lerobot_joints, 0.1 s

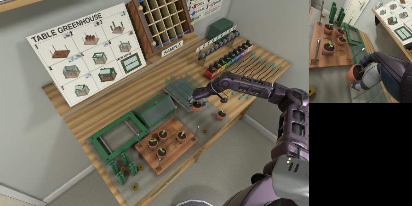R joints 91 74 -95 100 104 -51 -25, 488 -290 166, 0 0 -100, 70 71 0, 43, tips 12 10 105, 20 65 105, 5 65 105, -8 35 47, -18 35 43. Torso joints 704. Base. Camera 202 249 926, 45 -40 -80, -65 -76 2
{"j1.pos": 91.3, "j2.pos": 74.4, "j3.pos": -95.4, "j4.pos": 100.2, "j5.pos": 104.0, "j6.pos": -51.5, "j7.pos": -25.0, "grip.pos": 53, "thumb_x.pos": 12.2, "thumb_y.pos": 9.7, "thumb_z.pos": 104.7, "index_x.pos": 19.9, "index_y.pos": 65.4, "index_z.pos": 105.4, "middle_x.pos": 4.8, "middle_y.pos": 65.0, "middle_z.pos": 105.4, "ring_x.pos": -8.4, "ring_y.pos": 34.7, "ring_z.pos": 47.5, "little_x.pos": -18.5, "little_y.pos": 34.8, "little_z.pos": 42.8, "t1.pos": 703.7, "forward.pos": 0.0, "left.pos": 0.0, "turn_left.pos": 0.0}

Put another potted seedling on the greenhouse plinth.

{"j1.pos": 93.7, "j2.pos": 69.1, "j3.pos": -97.9, "j4.pos": 105.5, "j5.pos": 97.0, "j6.pos": -48.7, "j7.pos": -11.8, "grip.pos": 35, "thumb_x.pos": 13.5, "thumb_y.pos": 22.8, "thumb_z.pos": 103.6, "index_x.pos": 19.2, "index_y.pos": 58.2, "index_z.pos": 104.5, "middle_x.pos": 4.9, "middle_y.pos": 58.9, "middle_z.pos": 104.1, "ring_x.pos": -8.4, "ring_y.pos": 35.5, "ring_z.pos": 46.7, "little_x.pos": -18.2, "little_y.pos": 34.9, "little_z.pos": 42.6, "t1.pos": 701.1, "forward.pos": -0.2, "left.pos": -0.1, "turn_left.pos": 0.0}
